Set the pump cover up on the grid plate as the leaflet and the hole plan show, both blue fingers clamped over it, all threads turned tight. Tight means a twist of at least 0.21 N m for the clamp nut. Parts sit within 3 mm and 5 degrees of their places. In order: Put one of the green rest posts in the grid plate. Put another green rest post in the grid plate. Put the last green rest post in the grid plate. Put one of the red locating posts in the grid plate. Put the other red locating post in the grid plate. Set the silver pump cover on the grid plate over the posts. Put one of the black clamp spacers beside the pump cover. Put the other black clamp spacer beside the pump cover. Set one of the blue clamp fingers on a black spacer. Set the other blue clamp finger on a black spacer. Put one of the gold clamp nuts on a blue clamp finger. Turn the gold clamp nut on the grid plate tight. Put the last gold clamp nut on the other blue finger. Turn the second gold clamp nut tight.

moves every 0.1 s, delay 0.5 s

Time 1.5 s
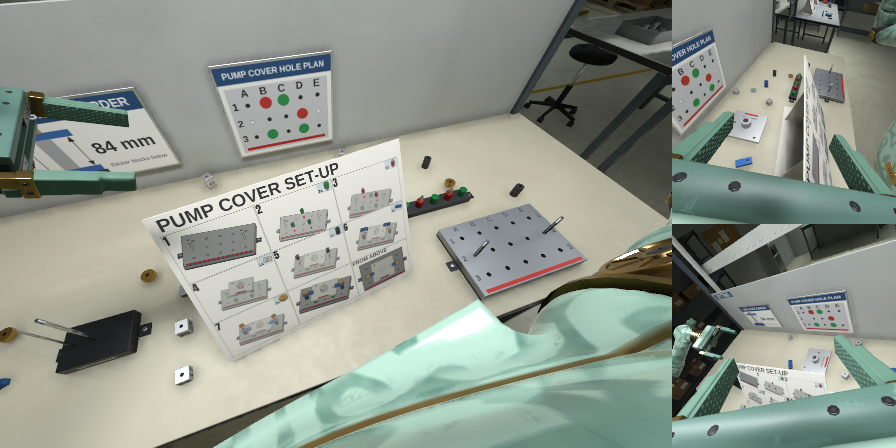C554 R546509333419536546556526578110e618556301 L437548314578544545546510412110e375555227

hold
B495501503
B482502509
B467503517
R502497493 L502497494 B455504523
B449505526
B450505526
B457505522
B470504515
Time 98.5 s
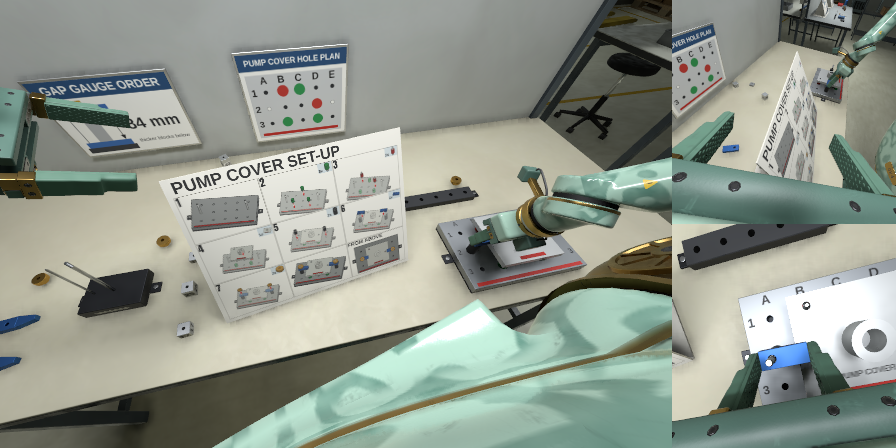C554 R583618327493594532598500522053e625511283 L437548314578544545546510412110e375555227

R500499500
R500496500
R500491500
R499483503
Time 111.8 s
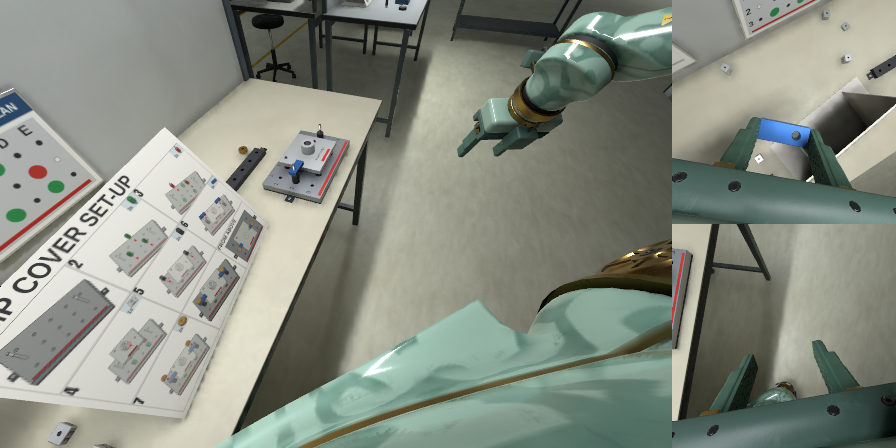C554 R572582357497592539600500507064e617499288 L378549276481592534587500549053e369533198

B533436515
B534435516
B534436516
B534437515
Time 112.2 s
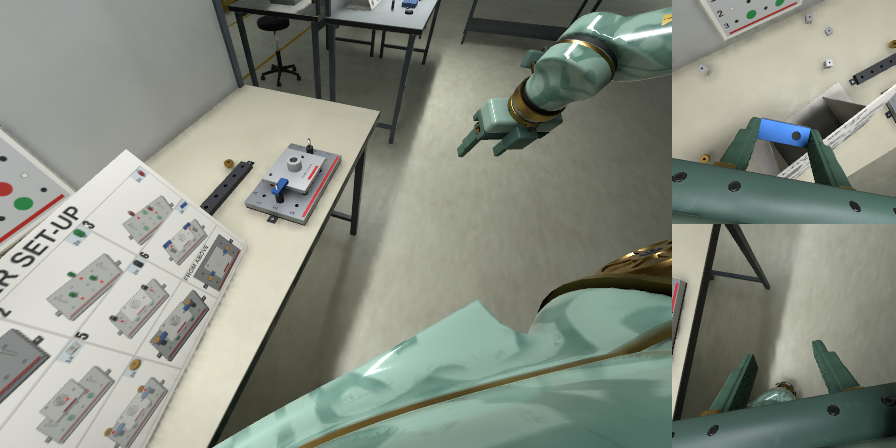C554 R572583357497592539600500507064e619499291 L378549276481592534587500549053e371533200

B533437515
B532439515
B531441514
B529444513
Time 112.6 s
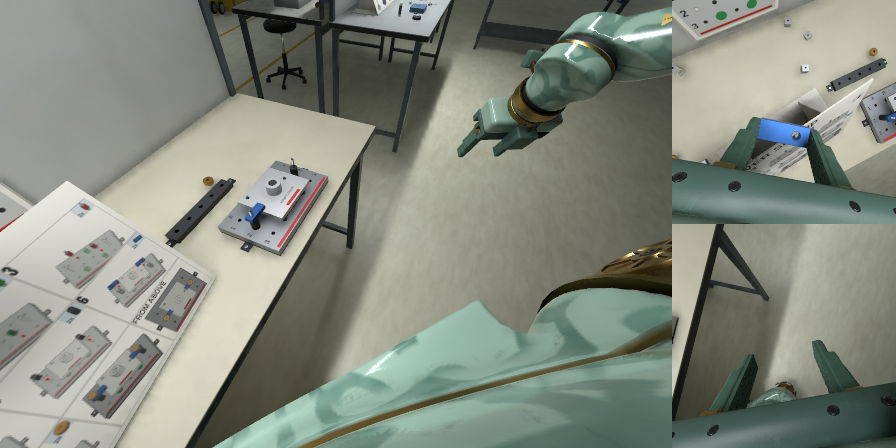C554 R572583357497592539600500507064e617499288 L378549276481592534587500549053e369533198

B527448513
B525453512
B522458510
B519462509
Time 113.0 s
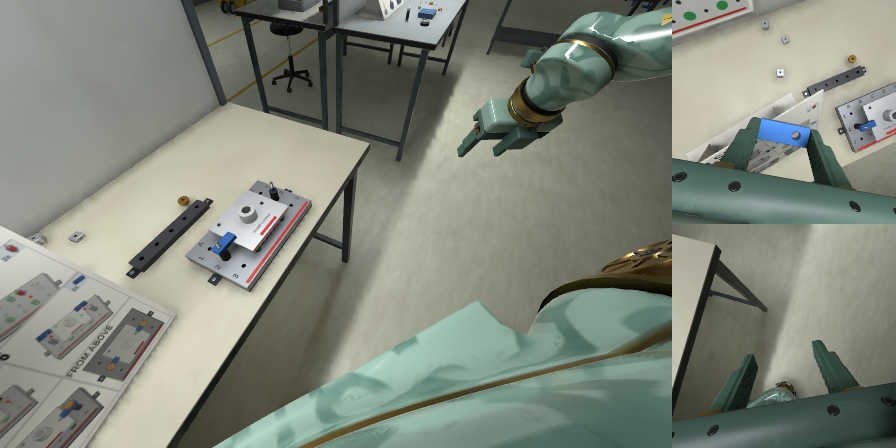C554 R572583357497592539600500507064e617499287 L378549276481592533587500549053e369533198

B516468508
L500499498501500500500 B514474506
B510481505
B507487503
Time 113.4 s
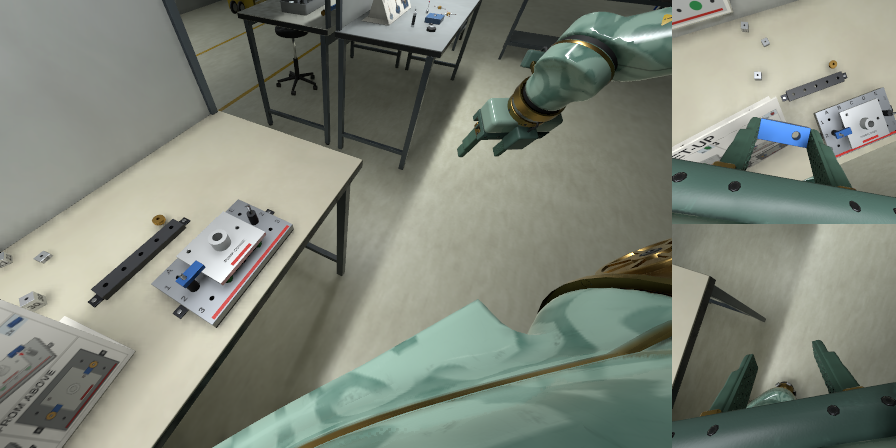C554 R572583357497592539600500507064e617499287 L378549276481592533587500549053e369533198

L499500498
hold
hold
hold
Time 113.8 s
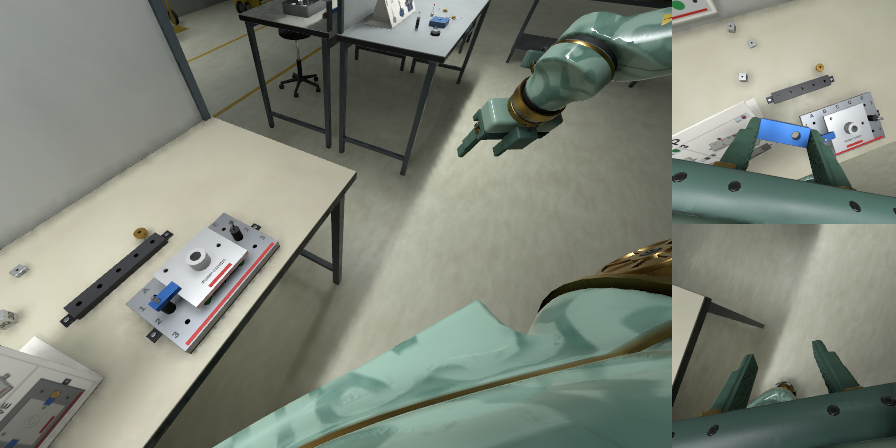C554 R572583357497592539600500507064e617499287 L378549276481592534587500549053e369533198

hold
hold
hold
L506505504500498500500
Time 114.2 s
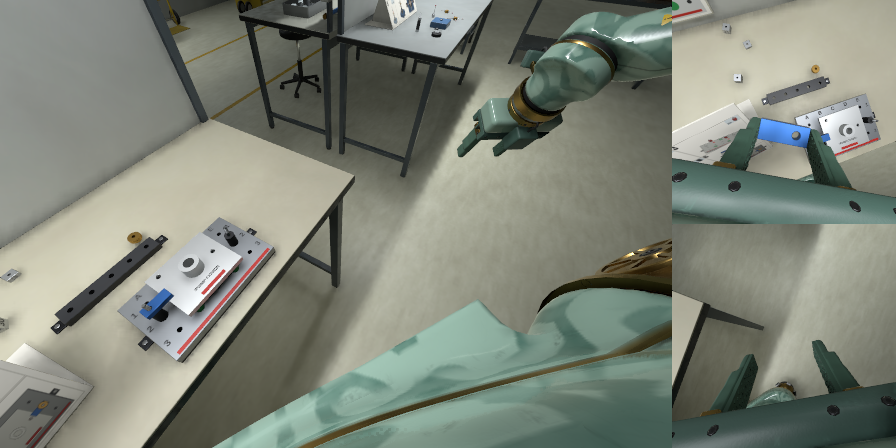C554 R572583357497592539600500507064e617499287 L378549276481592534587500549053e369533198

L514512511500497500500
L521519518499495500500
L526523522499494500500
L530526525499493500500
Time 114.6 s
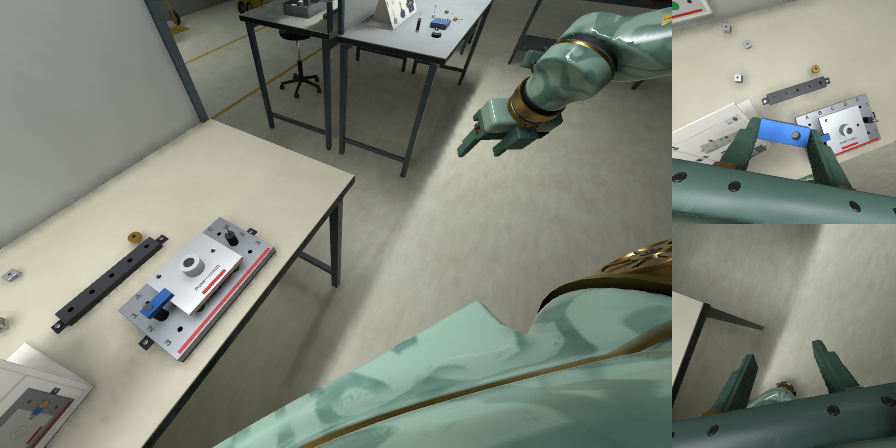C554 R572583357497592539600500507064e617499287 L378549276481592534587500549053e369533198

L533528526500492499500
L533528527500492499500e507502538
L533528527500492500500e509495538
L532528527500492500500e511496538
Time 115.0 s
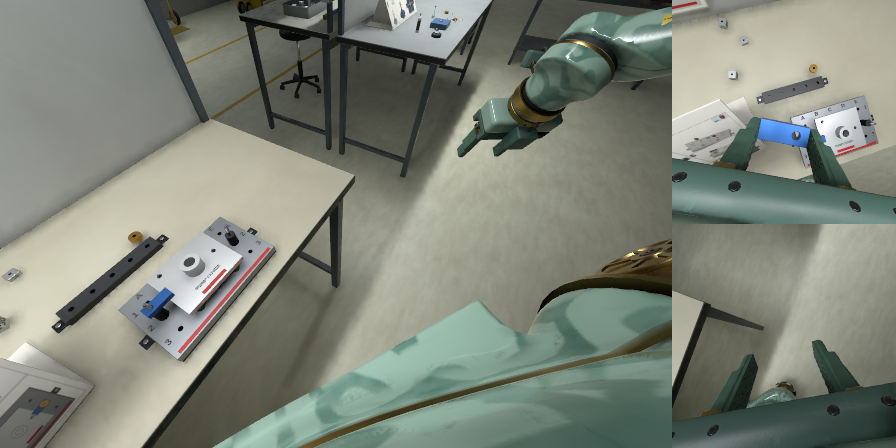C554 R572583357497592539600500507064e617499287 L383554281479592533585500553053e369535204

L532528527500492499500e514498539
L532528527500492499500e517496539
L533529527500492499500e521496541
L533528527500492499500e523498539
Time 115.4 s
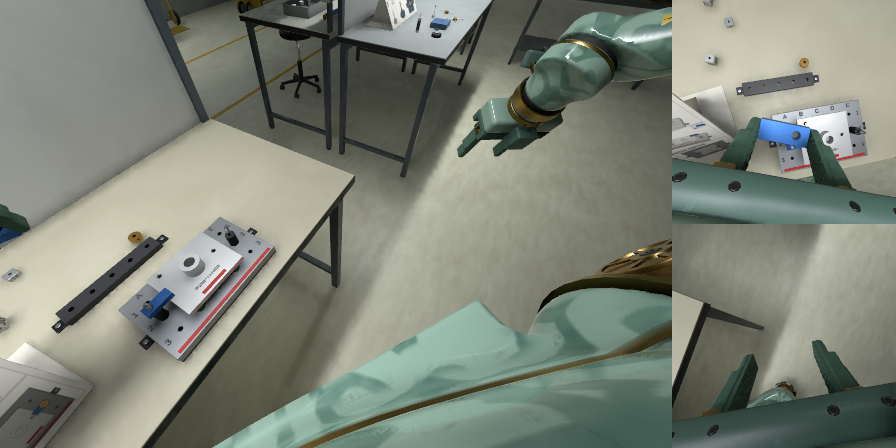C554 R572583357497592539600500507064e617499287 L395564291477593529579500562053e371538220

L533528527500493499500e526501538
L532527527500493500500e529502537
L532529527500492499500e531507535
L530528525501492499500e532507531
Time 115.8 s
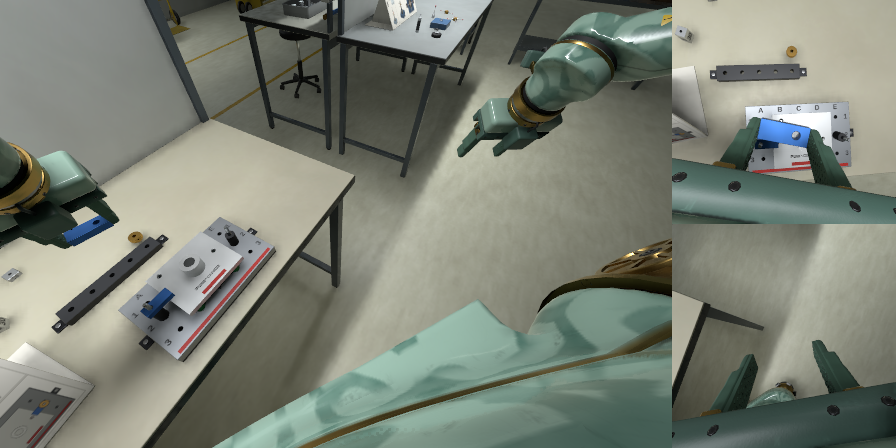C554 R572583357497592539600500507064e617499287 L410579304474593525569500572053e377536238

L526527522501493499500e529510525
L520525517501495499500
L514522512500496499500
L508516507500497499500e512505508
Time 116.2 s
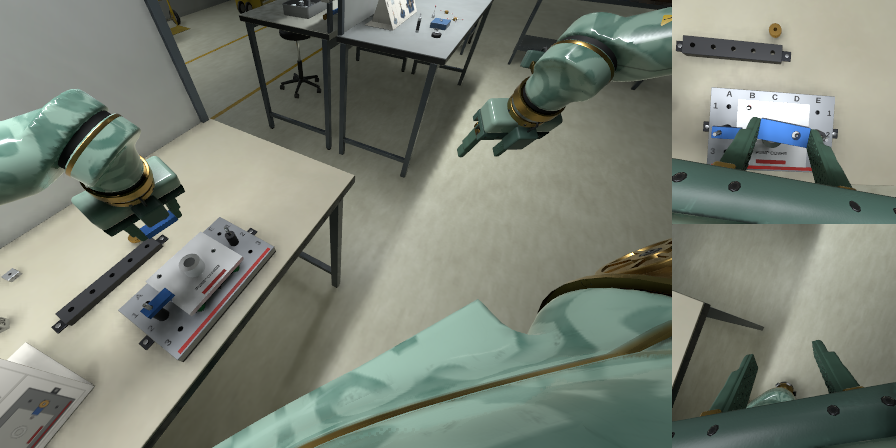C554 R572583357497592539600500507064e617499287 L424591316472594520561501580053e388536255

L503511503e506500504
L501505501
hold
hold
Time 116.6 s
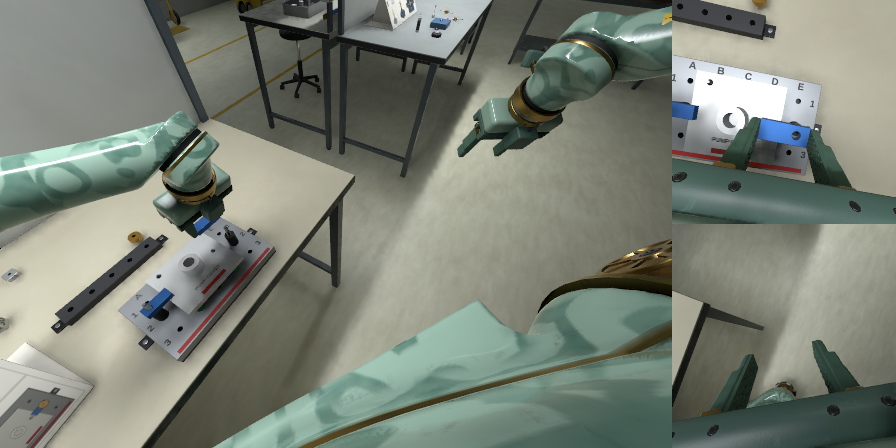C554 R572583357497592539600500507064e617498287 L436603326471594517552500585053e400540266

hold
L498501498
L497503497
L498504498
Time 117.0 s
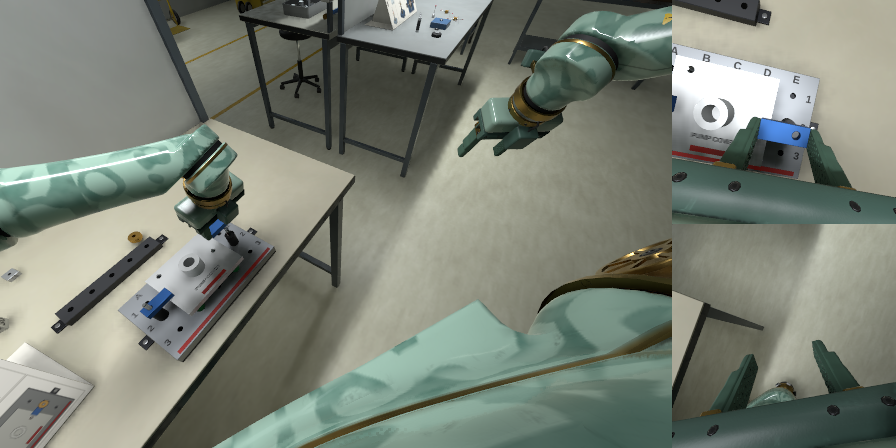C554 R572582357497592539600500507064e617498287 L438609328472595516550500587053e404542269

L500505499500501500500
L500505500
L500505500
L500505500
hold
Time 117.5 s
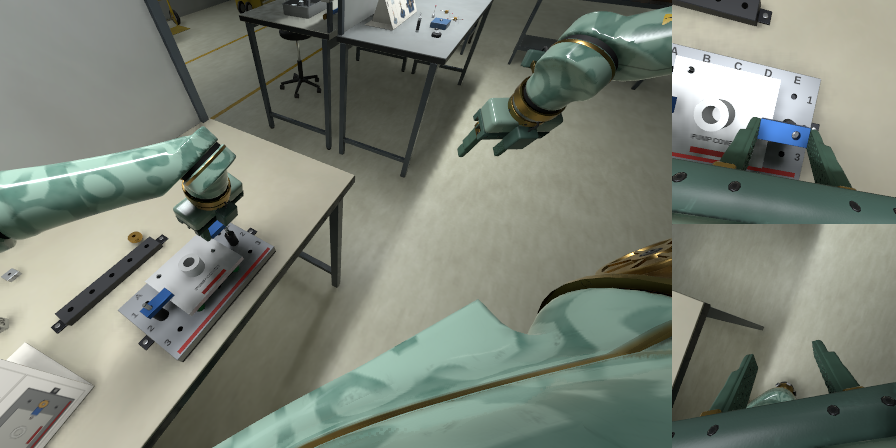C554 R572583357497592539600500507064e617499287 L438609327472595516550500587053e403542268

L500501499
hold
hold
L500504499
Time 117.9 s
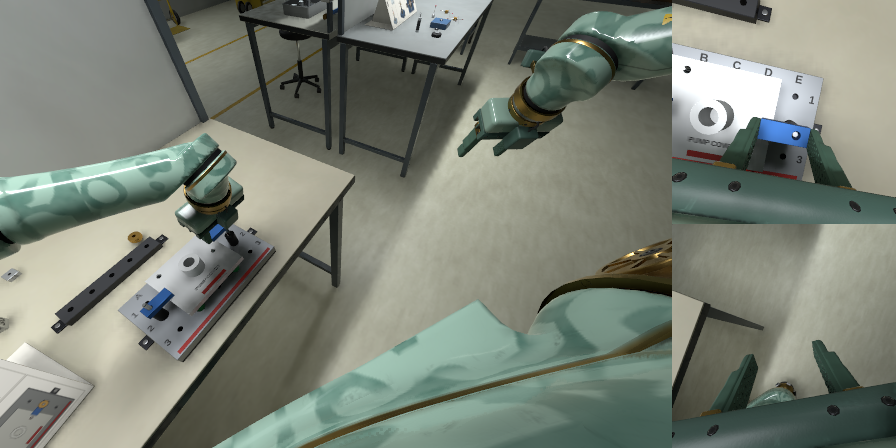C554 R572583357497592539600500507064e617499287 L437612327472595517550500586053e403544268

L500508499
L500511499
L500512499
L500509499
L500506500
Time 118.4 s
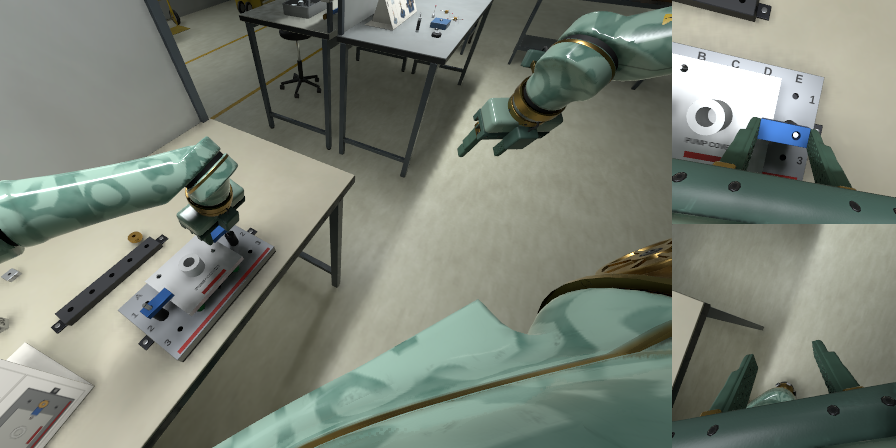C554 R572583357497592539600500507064e617499287 L437613327472595517550500586053e403544268

hold
hold
L500500499500500500511
hold
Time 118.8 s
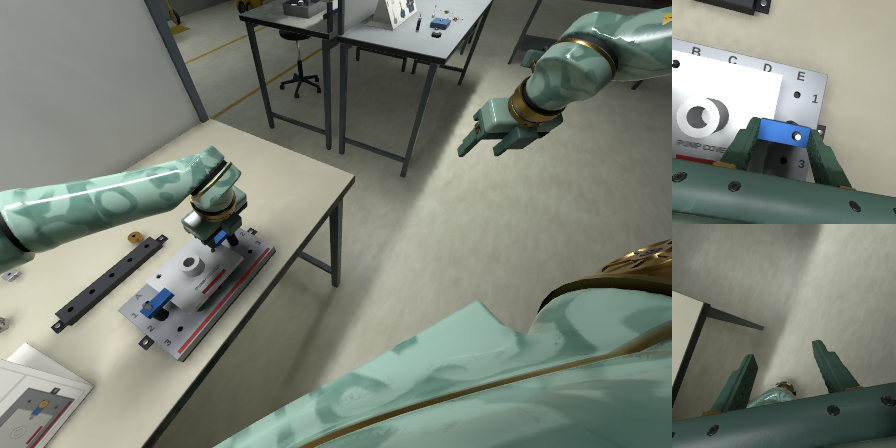C554 R572583357497592539600500507064e617498287 L438617327472595517550499586053e404547268

hold
L499500500
L499499500
L500494500
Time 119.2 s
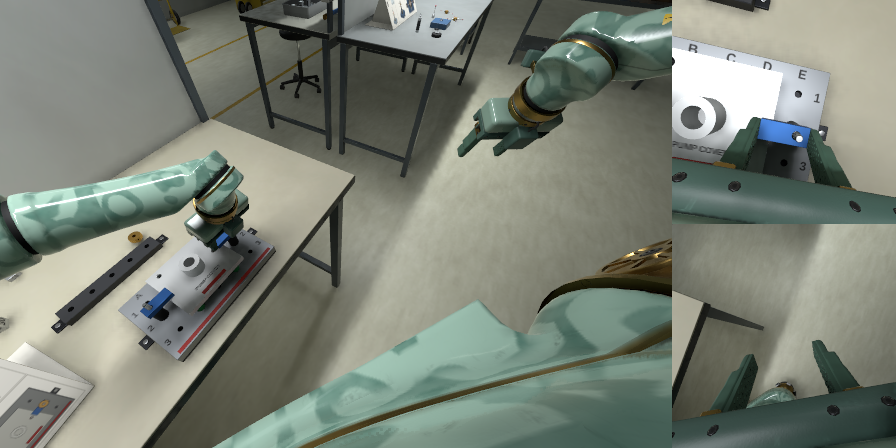C554 R572582357497592539600500507064e617499287 L438618327472595516550500586053e405548268

L498489501
L490487505
L479488510500502500487
L468492516500504500500
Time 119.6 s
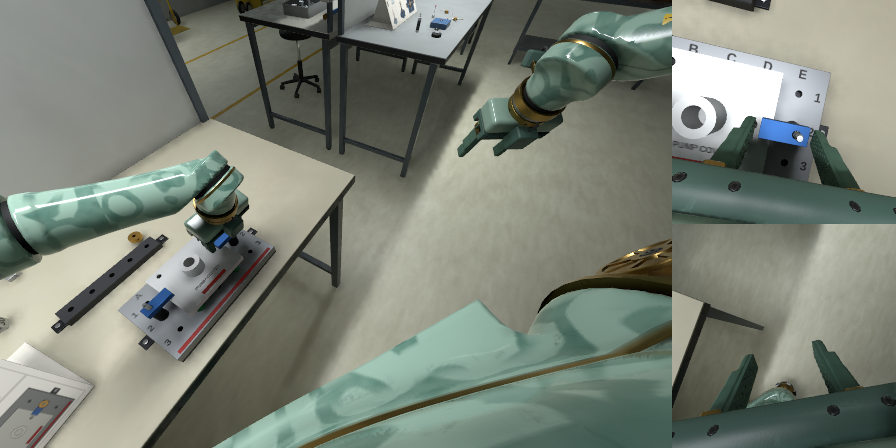C554 R572582357497592539600500507064e617499287 L438618327472595516550500586064e405548268

L460496519500505500500
L456499519501505500500
L456501518501506501500
L454502514501506501500
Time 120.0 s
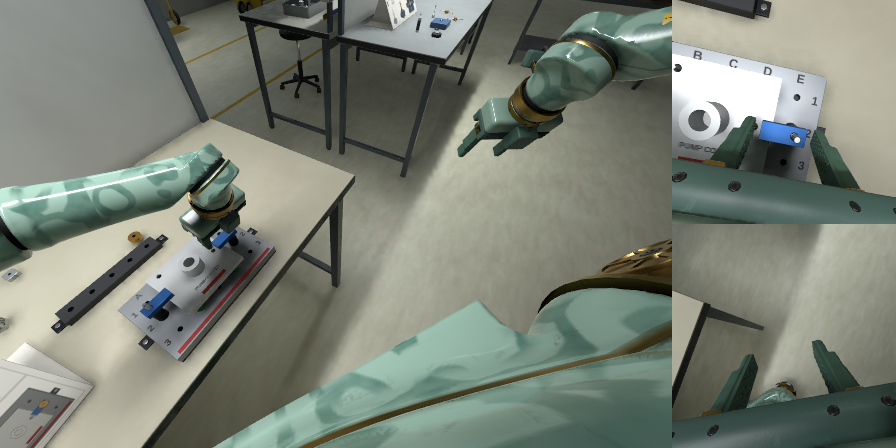C554 R572583357497592539600500507064e617499287 L436615328472595516550500586064e403546268

L453502508501506500500
L452502499501506500500
L453502491500505501500
L456504486500505501500
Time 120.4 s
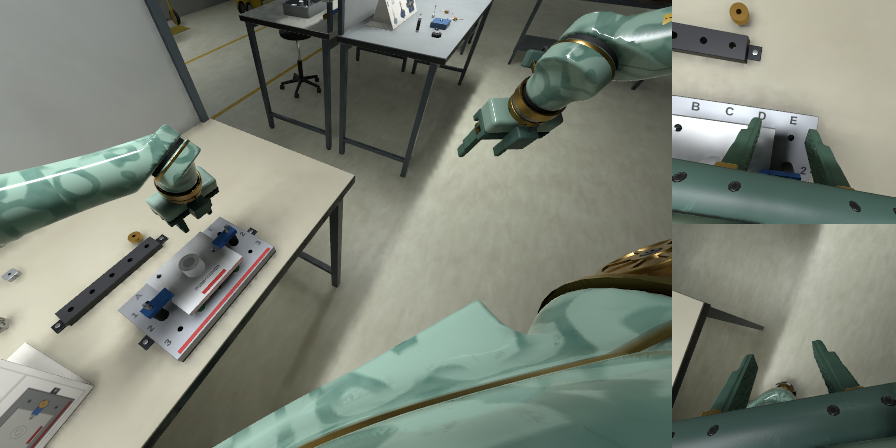C554 R572583357497592539600500507064e617499287 L420613336473595518556500583051e399545265

L461506484501505500500
L468510486501505500500
L475512491500504501500
L485512497
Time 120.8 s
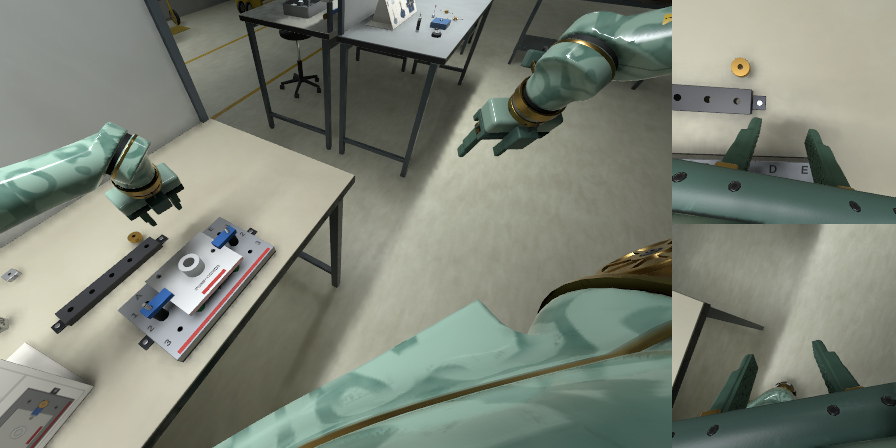C554 R572583357497592539600500507064e617498287 L400614339475594521563500577051e394546260

L492510500
L497505500
L499501500
hold
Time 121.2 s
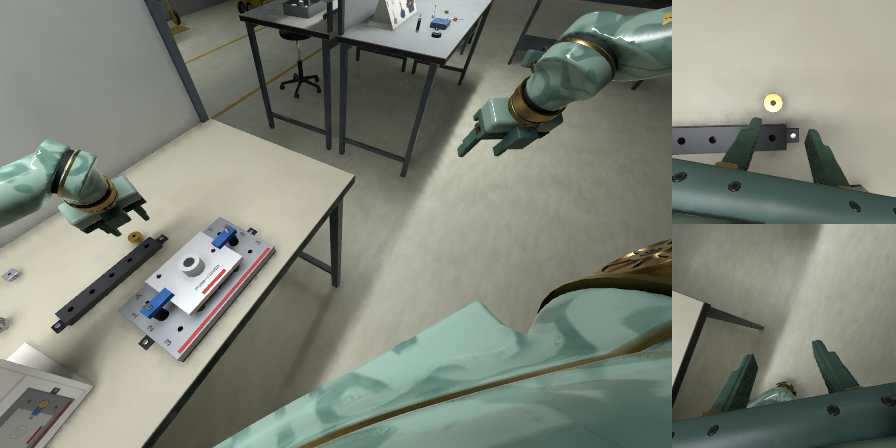C554 R572582357497592539600500507064e617499287 L384616334475594524568500573051e386547251

hold
hold
hold
L499507502
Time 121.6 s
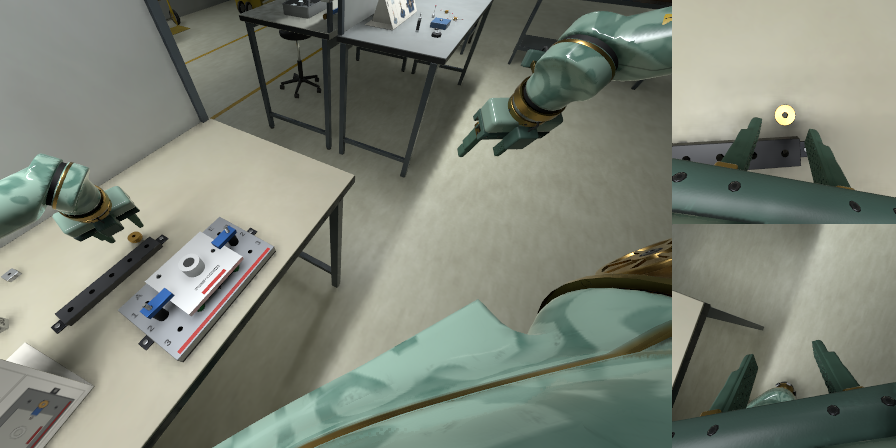C554 R572583357497592539600500507064e617499287 L378621332475594524570500571051e386550250

L496514504
L495520505500501500500
L494521506
L496517504
L497510503
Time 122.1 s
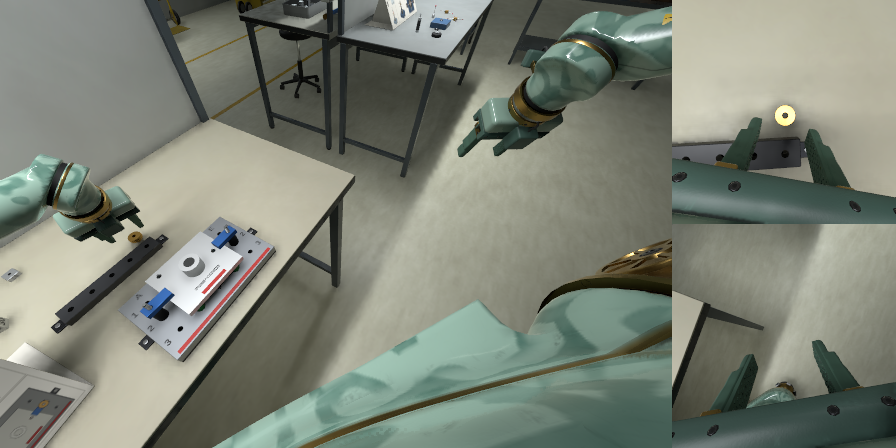C554 R572582357497592539600500507064e617499287 L378622332475594524570500571051e386550250

hold
hold
hold
L500499499501500500460
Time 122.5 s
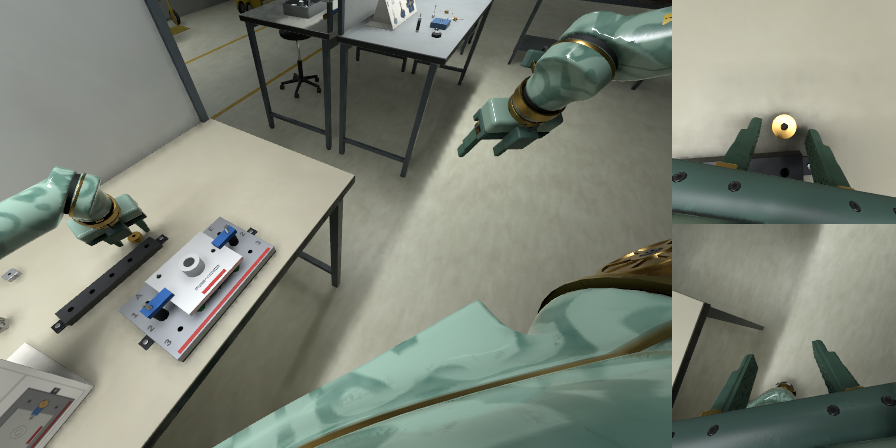C554 R572582357497592539600500507064e617498287 L376630335476594524571500571051e389555253

L500500499500500500460
L500500500500500500470
hold
hold
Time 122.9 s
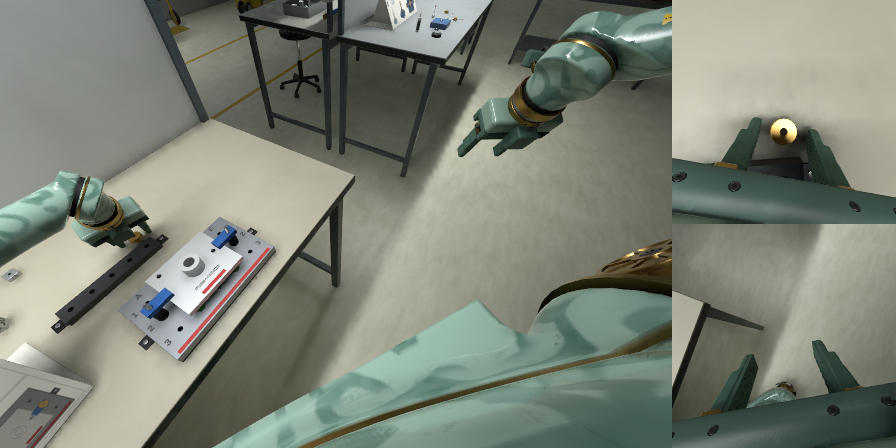C554 R572582357497592539600500507064e617498287 L375632335475594524571500571051e391557254

hold
L500494499
L502488499
L510482498500503500500
L522479495500506500500
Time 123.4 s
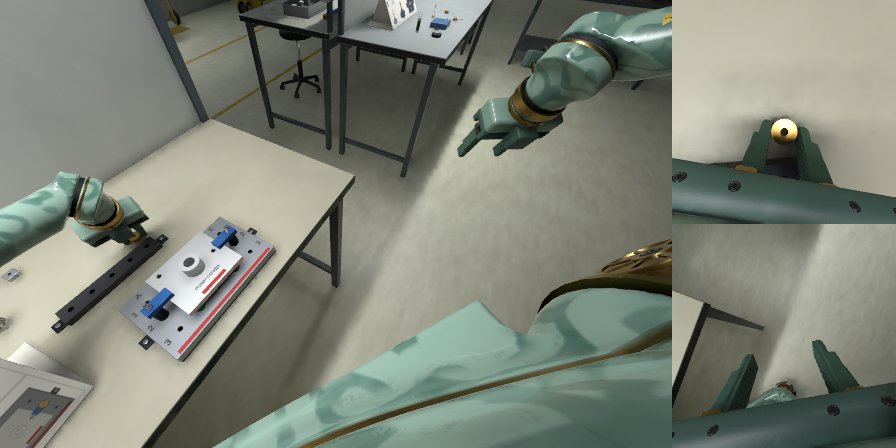C554 R572582357497592539600500507064e617499287 L375632335475594525571500571028e391557254

L535478493500511500500
L544480491499516499500
L548481490499517499500
L550482490499518500500
L551483490499518500500
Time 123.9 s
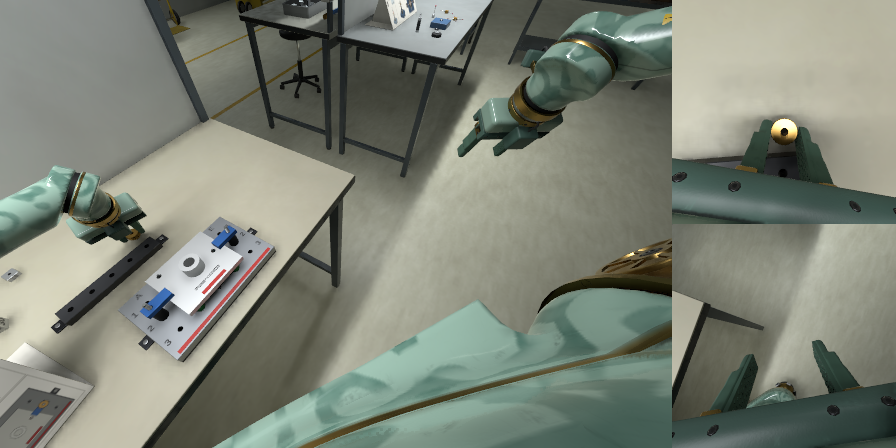C554 R572582357497592539600500507064e617499287 L377628335476594525572500570028e389554252

L551483490499518499500
L551482490500518499500
L550482491500518500500
L548485491499517500500
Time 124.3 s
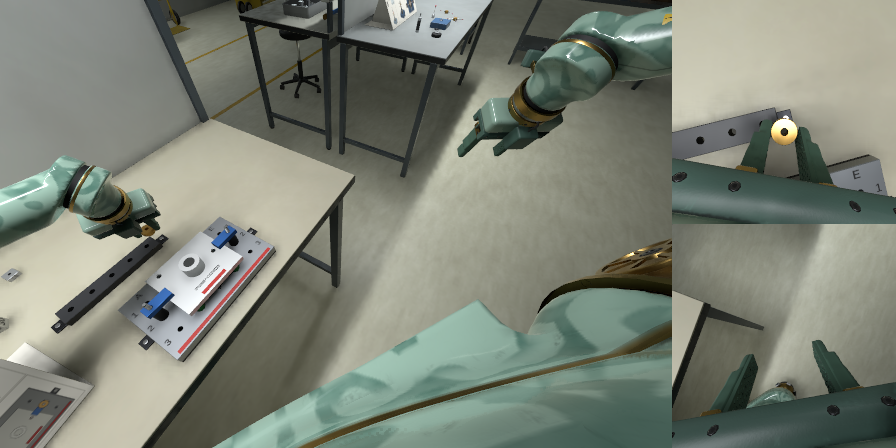C554 R572582357497592539600500507064e617499287 L394619332481594530584500554028e384548249

L546487492499516499500
L540493495500514499500
L531499498500511500500
L519504500500506500500
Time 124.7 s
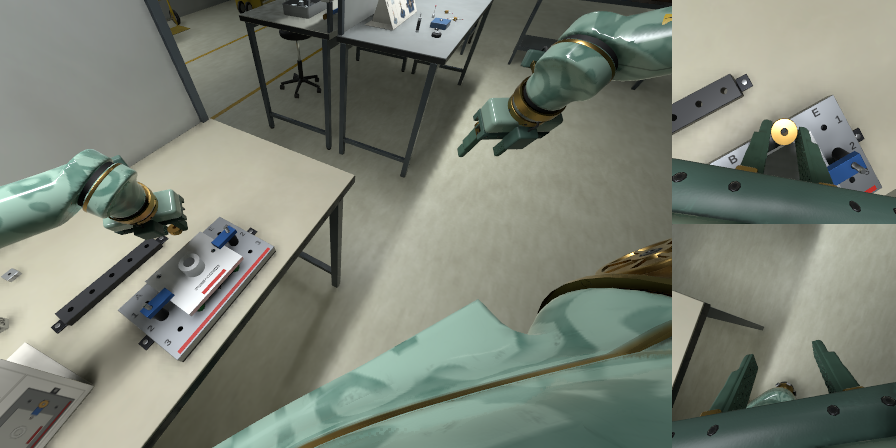C554 R572583357497592539600500507064e617499287 L416611328490594534596500529028e384544250

L509506501500503500500
L503505501
hold
hold
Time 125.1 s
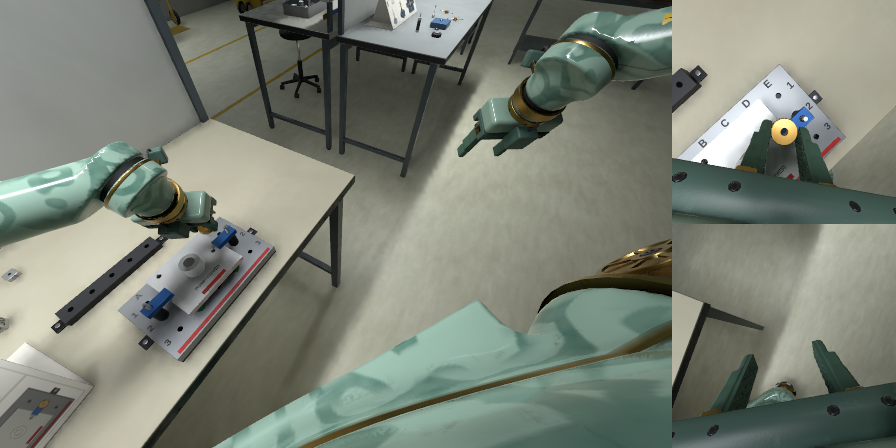C554 R572583357497592539600500507064e617499287 L435606325498594535600500506028e388541254

hold
L500499501
L499499503
L499499505500500499500
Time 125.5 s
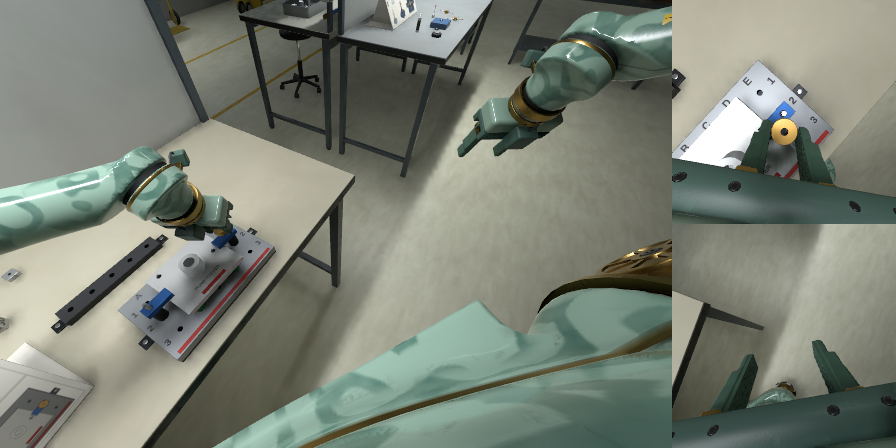C554 R572583357497592539600500507064e617498287 L440608326500594535600500500028e390542257

L499500506
L499500506
L499500505501499500500
L499500504
L499501504
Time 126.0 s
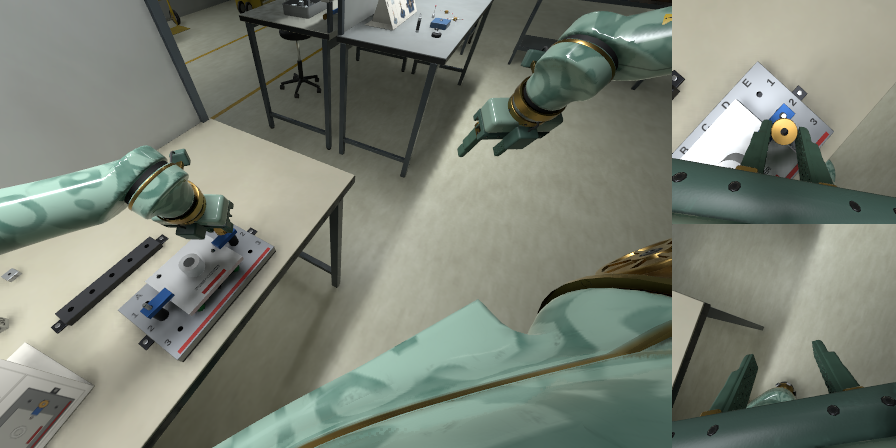C554 R572582357497592539600500507064e617499287 L440608327500594535600500500028e390543257

L499502503
L500504501
L501505500
L501505499
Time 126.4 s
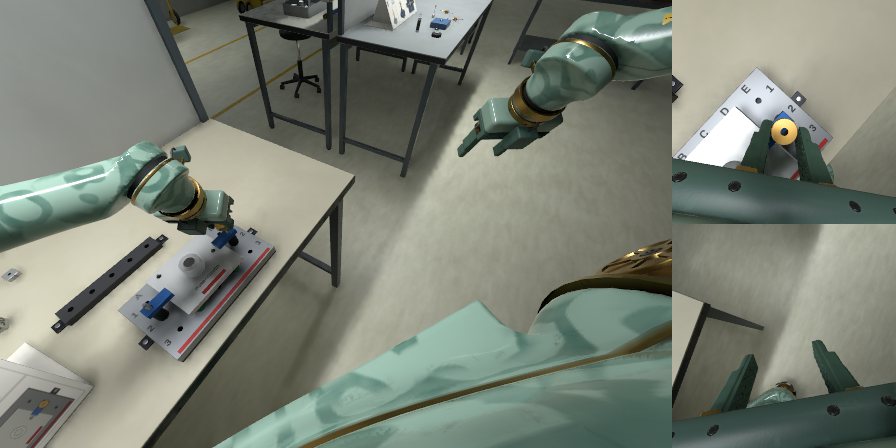C554 R572582357497592539600500507064e617499287 L440609329500594535600499501028e391543258

L500505499
L500505500
L500505500
L500503499
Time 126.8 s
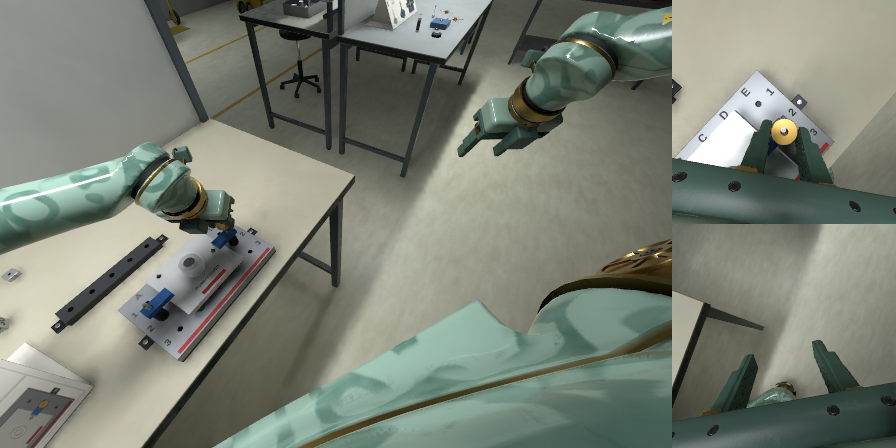C554 R572582357497592539600500507064e617499287 L439610330500594535600499501028e392544258

hold
hold
L500500500500500500500
hold
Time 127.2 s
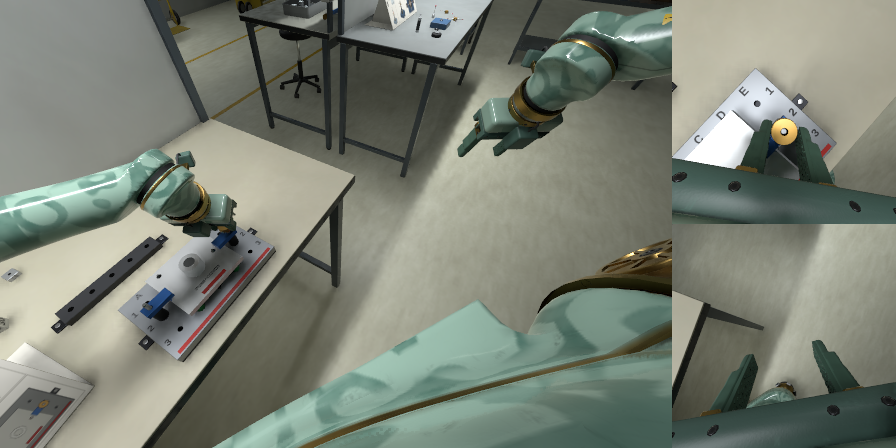C554 R572582357497592539600500507064e617499287 L440613330500594535600499501028e392546259

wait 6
L500500500500500500511
hold
hold
hold
hold
L500500499494500500500
L500501499488500500500
